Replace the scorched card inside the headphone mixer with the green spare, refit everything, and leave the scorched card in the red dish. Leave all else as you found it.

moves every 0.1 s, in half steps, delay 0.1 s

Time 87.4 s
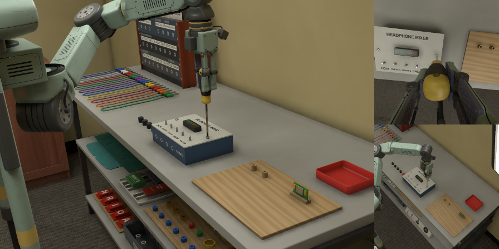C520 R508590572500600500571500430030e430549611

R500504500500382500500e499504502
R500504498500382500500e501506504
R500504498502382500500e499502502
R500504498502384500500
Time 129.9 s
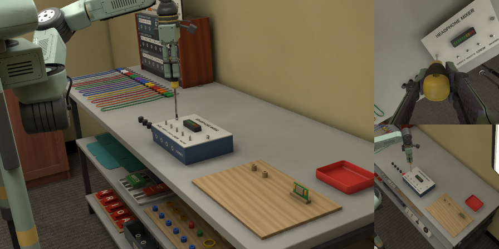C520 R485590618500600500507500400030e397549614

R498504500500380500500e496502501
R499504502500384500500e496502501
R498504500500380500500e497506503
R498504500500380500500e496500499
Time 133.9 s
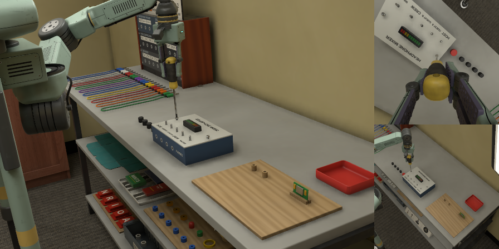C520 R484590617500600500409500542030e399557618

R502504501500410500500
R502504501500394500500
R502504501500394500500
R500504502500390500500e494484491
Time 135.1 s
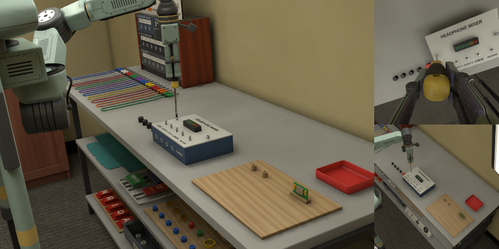C520 R485590618500600500520500402030e397549614

R498504500500390500500e496500499
R500504500500390500500e498502500
R498504500500390500500e499506502
R498504500500390500500e498502500
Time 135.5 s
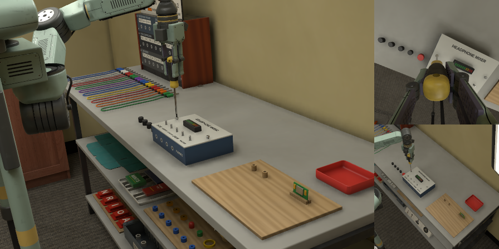C520 R484590618500600500589500455030e397549614

R498504500500398500500e496498499
R500504500500436500500
hold
R500504500500494500500
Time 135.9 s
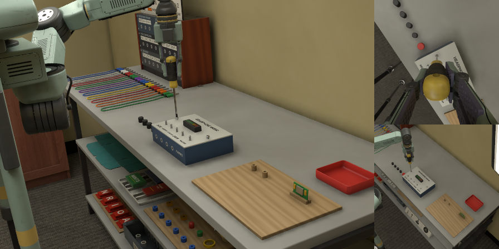C520 R484590618500600500600500501030e396548614

hold
hold
R500504502500506500500
R500502502500512500500
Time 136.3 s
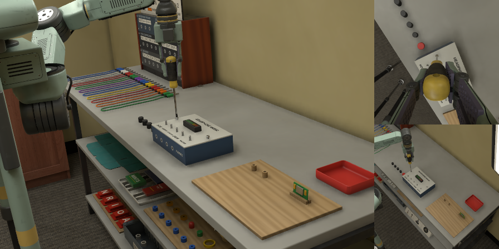C520 R484590618500600500600500501030e396548614

R500494502500510500500
R500484500
R501468496500504498500
R505458488501508498500
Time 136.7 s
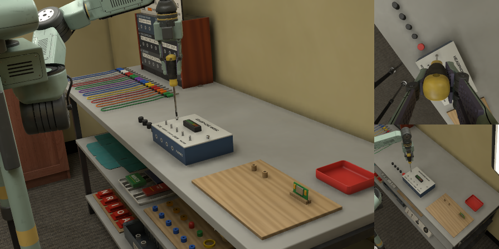C520 R484588618500600500600500495030e397548614

R516460461503524497500
R525472432507542494500e522496499
R533490412509554494500e526506504
R535504405508560492500
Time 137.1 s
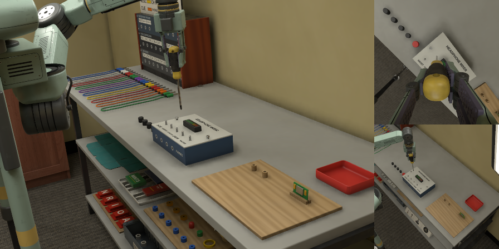C520 R488580608504600504596497472030e399546613

R536510401508562492500
R538512399508562492500
R537510403508560492500
R539510402508562492500
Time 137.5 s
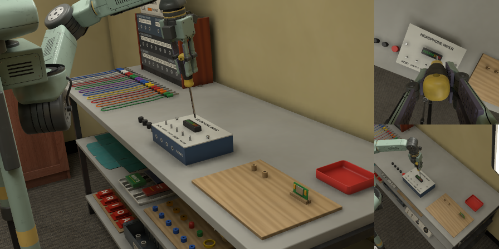C520 R498583584513599508569496428030e410547614

R537510403508562492500
R536510401506562490500
R538510399506562490500
R537510403504560491500
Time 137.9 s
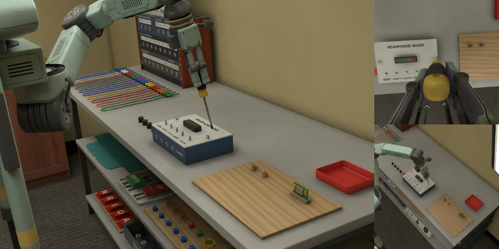C520 R505585565522597506534498406030e420549613

R536512401500562490500e571528496
R536510401495560487500
R538510399493562487500
R538510399493562487500
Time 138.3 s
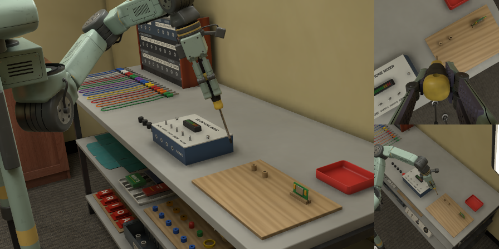C520 R514587541530595492483497402030e439555611

R538510399493562489500
R536510401493560489500
R535510403493560487500
R534510401493560487500
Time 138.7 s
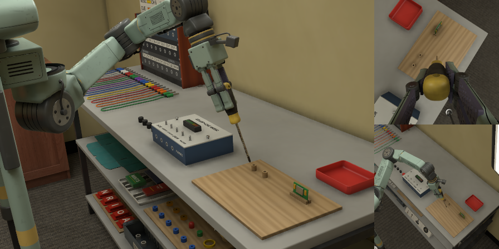C520 R522590519530592474440496420030e455562605

R536512399493562487500
R535518403493560489500
R525540430494544491500
R516562461497524495500
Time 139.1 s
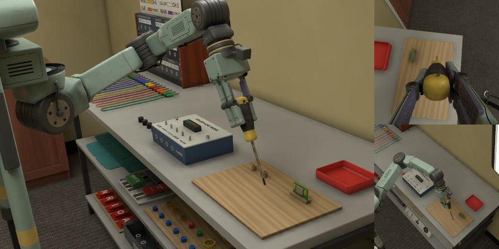C520 R529593501522589460414499449030e468569598

R506564484497510497500e512550499
R501550498e501536506
R500538502500500500500
R499528502
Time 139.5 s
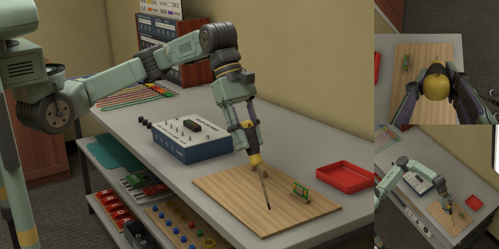C520 R530606497521588457410500456030e471579597

R499516502
R500504502
hold
hold
R493510514507500503500
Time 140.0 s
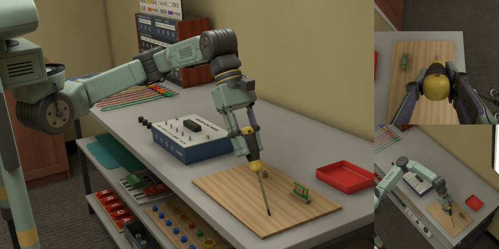C520 R530608497521588457410500456030e471580597

R485522530514500507500
R480538546521500511500
R477550549528500512500
R476560547530500513500
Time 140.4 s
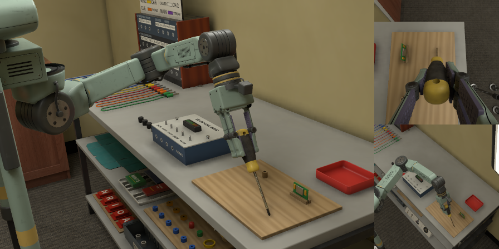C520 R527613504517592466410500455031e469578599

R479564542530500515500
R484566535528500514500
R488568528526500512500
R492560518523500511500
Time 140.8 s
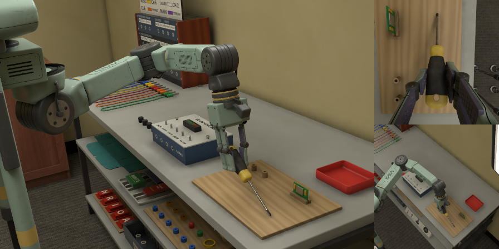C520 R522627513508599485410500456031e470576597

R495550512521500509500
R496540507516500508500
R497534505514500507500
R499520502
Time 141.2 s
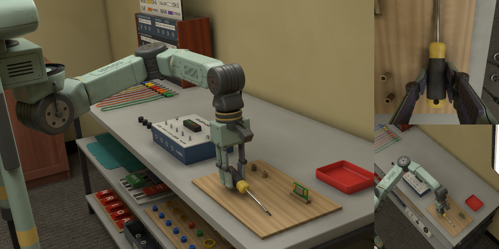C520 R521637515502600497411500455031e474577593

hold
hold
R500502500502500501517
hold
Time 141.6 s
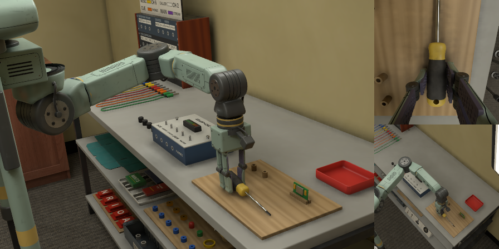C520 R521639515501600499411500455030e474577593

hold
hold
hold
hold
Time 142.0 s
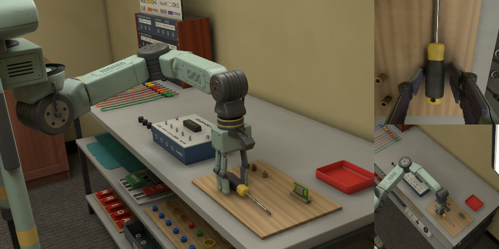C520 R521639515500600500411500455047e474577592

hold
hold
R500482500
R500462500
R500434500
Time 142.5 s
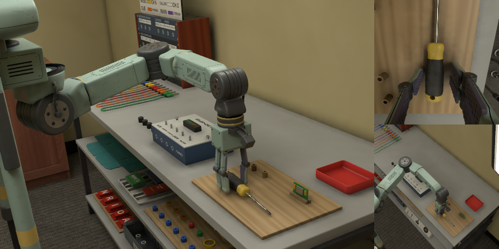C520 R521635515500600500411500455047e474575592

R497420507
R491438539e473482525
R483468576500500500474e450496551
R480488597e437504562
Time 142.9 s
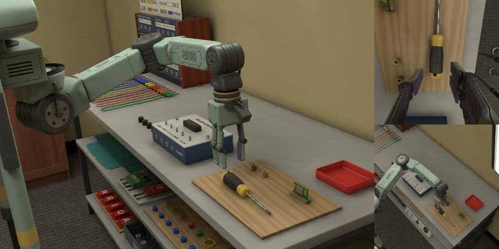C520 R519622523500600500411500455047e468570598

R479494602
R478496600
R476496600
R477496602
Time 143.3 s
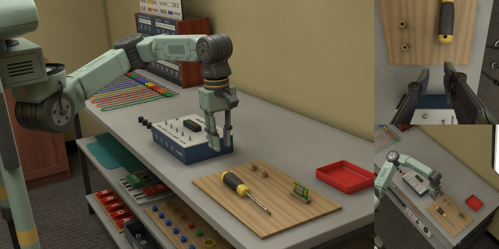C520 R514621545501600499411500455021e452571610

R479496602
R479496595500498502500
R481496587
R485496567
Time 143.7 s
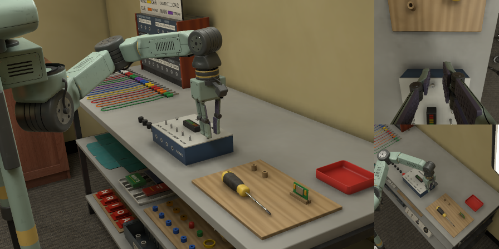C520 R510620566500600499411500455021e437573618

R490498545
R497500521
hold
hold
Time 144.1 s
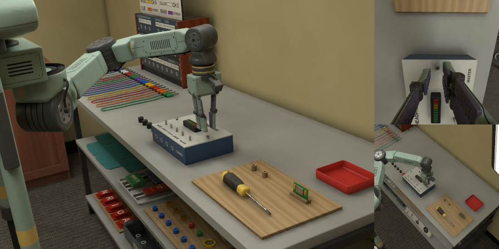C520 R508620572500600499411500455021e433574619

hold
R500510500
R500522500
R500528498
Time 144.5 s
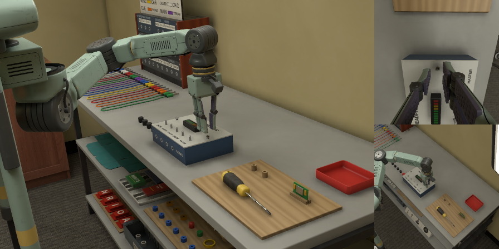C520 R508621572500600500411500455021e433574619

R500526498
R500518500
R500508500
R498504500
